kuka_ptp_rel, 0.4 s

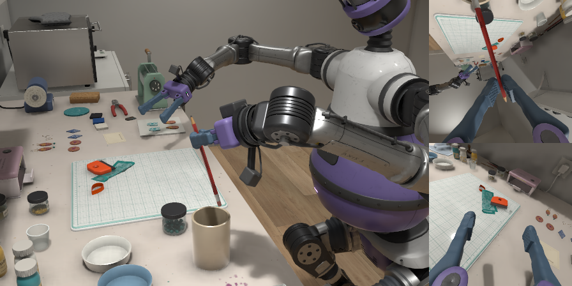R joints 92 54 -92 106 -129 33 45, 638 -187 124, 79 43 -44, 48 -88 0, 86. L joints 86 57 -59 70 126 -71 131, 627 337 251, 44 -79 -43, 87 49 0, 5. Torso joints 28. Camera 816 1085 570, -25 -88 -39, -96 28 0

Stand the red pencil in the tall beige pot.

L: PTP_REL {A1 -1.03, A2 -0.56, A3 0.24, A4 -0.56, A5 0.36, A6 1.41, A7 -0.76}
L: GRIP(6.3)
